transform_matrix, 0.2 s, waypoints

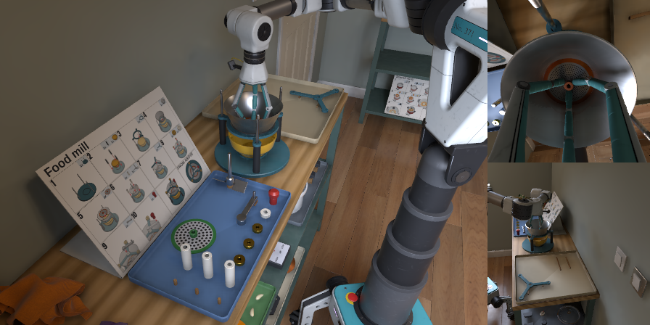R 418 -341 122, 0 0 -100, -96 -26 0, 20, tips 0 -17 199, 14 8 199, -14 8 199. Base. Camera 574 624 717, -11 -79 -61, -99 13 1
matrix: 0.263 -0.965 0.001 0.418 -0.965 -0.263 0.005 -0.341 -0.004 -0.002 -1.000 0.122; gripper: 0.020; thumb: 0.000 -0.017 0.199; index: 0.014 0.008 0.199; middle: -0.014 0.008 0.199
base: 0.000 0.000 0.000

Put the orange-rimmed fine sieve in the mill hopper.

matrix: 0.263 -0.965 0.001 0.418 -0.965 -0.263 0.005 -0.341 -0.004 -0.003 -1.000 0.122; gripper: 0.031; thumb: 0.000 -0.022 0.199; index: 0.019 0.011 0.199; middle: -0.019 0.011 0.199
